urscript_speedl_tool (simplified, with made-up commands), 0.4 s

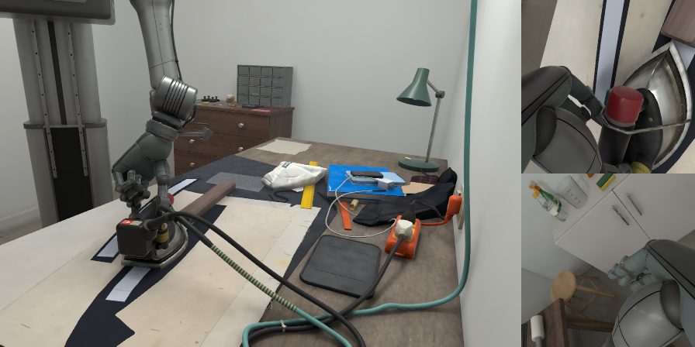R -941 65 290, 71 39 -58, -70 41 -58, 114, tips 18 -13 147, 25 124 148, 5 125 149, -15 125 145, -33 123 122. L -214 298 624, 16 76 -64, 78 -49 -39, 37, tips 18 -19 148, 18 -93 149, 8 -53 75, -12 -50 68, -26 -49 61. Camera 375, 1 30 95, 100 -4 0

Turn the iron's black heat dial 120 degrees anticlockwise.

right: speedl(in_tool([0.000, 0.000, -0.001, 0.00, 0.00, 0.00]), a=5)
right: rq_move(0)
right: set_thumb([0.000, 0.000, 0.000])
right: set_index([0.000, 0.000, 0.000])
right: set_middle([0.000, 0.000, 0.000])
right: set_ring([0.000, 0.000, 0.000])
right: set_little([0.000, 0.000, 0.000])
left: speedl(in_tool([-0.010, 0.002, 0.006, -0.17, 0.16, -0.20]), a=5)
left: rq_move(209)
left: set_thumb([0.000, 0.000, 0.000])
left: set_index([0.000, 0.000, 0.000])
left: set_middle([0.000, 0.000, 0.000])
left: set_ring([-0.002, -0.004, -0.001])
left: set_little([-0.001, -0.002, -0.003])
